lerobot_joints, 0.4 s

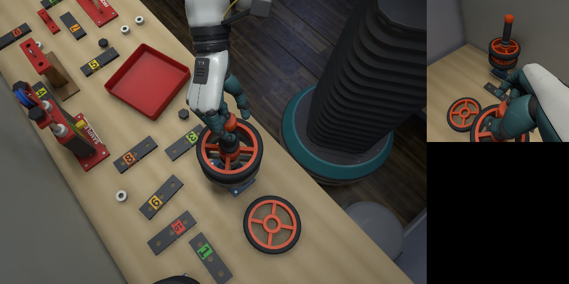R joints 33 54 104 65 -82 41, 536 -398 1146, 14 49 -86, 96 -27 0, 21, tips 15 22 125, 15 72 125, 6 44 74, -10 40 66, -22 39 59. Torso joints 389. Base. Camera 748 -343 1626, -33 -17 -93, -28 96 -8
{"j1.pos": 32.7, "j2.pos": 53.8, "j3.pos": 103.5, "j4.pos": 65.1, "j5.pos": -82.1, "j6.pos": 41.1, "grip.pos": 22, "thumb_x.pos": 14.8, "thumb_y.pos": 22.0, "thumb_z.pos": 124.7, "index_x.pos": 15.3, "index_y.pos": 72.0, "index_z.pos": 125.3, "middle_x.pos": 6.3, "middle_y.pos": 43.7, "middle_z.pos": 73.7, "ring_x.pos": -9.7, "ring_y.pos": 40.3, "ring_z.pos": 66.3, "little_x.pos": -21.6, "little_y.pos": 39.0, "little_z.pos": 59.2, "t1.pos": 388.6, "forward.pos": 0.0, "left.pos": 0.0, "turn_left.pos": 0.0}

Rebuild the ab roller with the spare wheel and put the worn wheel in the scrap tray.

{"j1.pos": 36.2, "j2.pos": 52.6, "j3.pos": 97.3, "j4.pos": 65.2, "j5.pos": -83.1, "j6.pos": 36.1, "grip.pos": 21, "thumb_x.pos": 14.4, "thumb_y.pos": 22.2, "thumb_z.pos": 124.3, "index_x.pos": 15.3, "index_y.pos": 72.1, "index_z.pos": 125.3, "middle_x.pos": 6.2, "middle_y.pos": 43.7, "middle_z.pos": 73.7, "ring_x.pos": -9.8, "ring_y.pos": 40.4, "ring_z.pos": 66.0, "little_x.pos": -21.4, "little_y.pos": 39.0, "little_z.pos": 59.2, "t1.pos": 388.6, "forward.pos": 0.1, "left.pos": 0.1, "turn_left.pos": 0.0}
